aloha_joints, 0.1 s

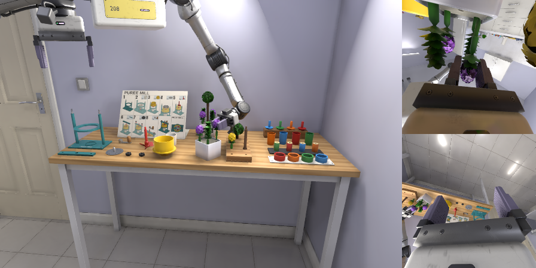R joints 61 43 -65 98 -110 97 -130, 534 -239 477, 0 0 -100, 0 -100 0, 94. L joints -14 38 -18 64 131 -72 -134, 246 332 164, 24 -94 -26, 97 25 0, 31. Torso joints 749. Base. Camera 1245 -190 503, -87 38 -32, 40 92 -1
[-0.248, 0.661, -0.319, 1.110, 2.287, -1.260, -2.334, 0.33, 1.057, 0.746, -1.139, 1.718, -1.929, 1.685, -2.272, 1.00, 0.749, 0.000, 0.000, 0.000]

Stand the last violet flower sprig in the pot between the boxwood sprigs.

[-0.236, 0.647, -0.322, 1.081, 2.277, -1.264, -2.351, 0.30, 1.057, 0.746, -1.138, 1.718, -1.929, 1.685, -2.272, 1.00, 0.749, 0.000, 0.000, 0.000]
